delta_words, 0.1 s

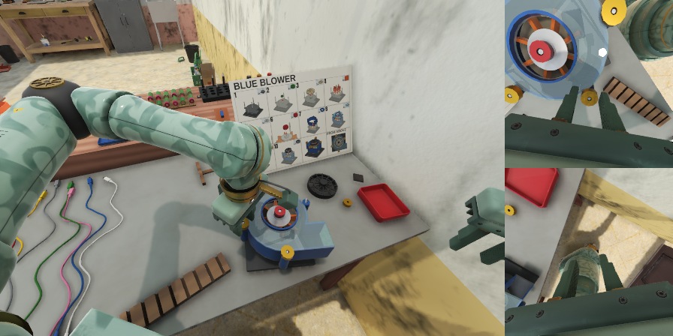R 390 350 138, 0 100 0, 84 0 -54, 34. L -19 393 213, 0 100 0, -58 0 -82, 34. Base. Head 15 46. Camera 525, 0 72 70, 100 0 0

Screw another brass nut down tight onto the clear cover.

R right 0 L left 1 up 1 near 1 ccw 28 B500500500
